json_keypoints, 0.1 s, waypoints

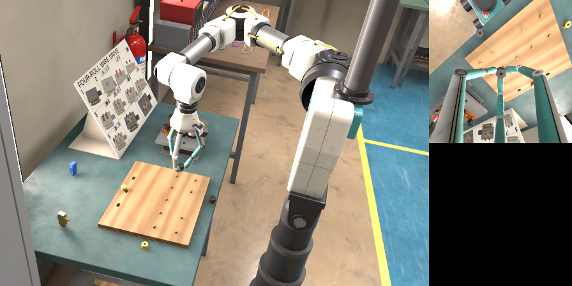R 383 -88 117, 1 0 -100, 87 49 1, 19, tips 0 -16 199, 15 9 199, -13 7 199. Camera 86 879 918, 17 -80 -57, -95 -29 12
{"arm": {"points": [382.4, -88.5, 237.2, 365.9, -97.6, 117.1, 400.1, -78.2, 117.4], "thumb": [0.0, -15.6, 198.9], "index": [15.0, 8.8, 199.2], "middle": [-13.2, 7.5, 199.5]}}

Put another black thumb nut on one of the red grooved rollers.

{"arm": {"points": [397.4, -181.7, 253.8, 387.0, -188.2, 133.8, 407.9, -176.1, 133.8], "thumb": [0.0, -8.6, 196.9], "index": [3.1, 1.9, 194.5], "middle": [-2.1, 2.5, 195.5]}}
